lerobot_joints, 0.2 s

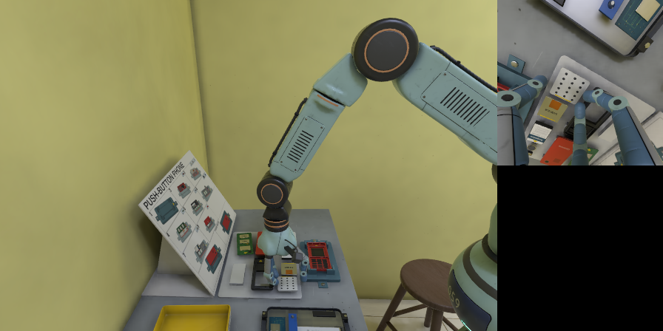R joints 9 38 105 3 29 -12, 463 -76 32, 0 0 -100, 100 1 0, 44, tips 0 -63 147, 12 7 147, -12 7 147. Torso joints 268. Base. Camera 449 570 573, 11 -93 -34, -99 -9 -6
{"j1.pos": 8.8, "j2.pos": 37.5, "j3.pos": 105.0, "j4.pos": 2.7, "j5.pos": 29.4, "j6.pos": -11.7, "grip.pos": 31, "thumb_x.pos": 0.0, "thumb_y.pos": -63.2, "thumb_z.pos": 147.0, "index_x.pos": 12.0, "index_y.pos": 6.8, "index_z.pos": 146.6, "middle_x.pos": -11.8, "middle_y.pos": 6.6, "middle_z.pos": 146.7, "t1.pos": 267.6, "forward.pos": 0.0, "left.pos": 0.0, "turn_left.pos": 0.0}

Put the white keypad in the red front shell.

{"j1.pos": 8.9, "j2.pos": 37.3, "j3.pos": 106.2, "j4.pos": 2.8, "j5.pos": 28.4, "j6.pos": -11.4, "grip.pos": 31, "thumb_x.pos": 0.0, "thumb_y.pos": -63.0, "thumb_z.pos": 147.0, "index_x.pos": 11.8, "index_y.pos": 6.7, "index_z.pos": 146.5, "middle_x.pos": -11.6, "middle_y.pos": 6.4, "middle_z.pos": 146.7, "t1.pos": 267.7, "forward.pos": 0.0, "left.pos": 0.0, "turn_left.pos": 0.0}
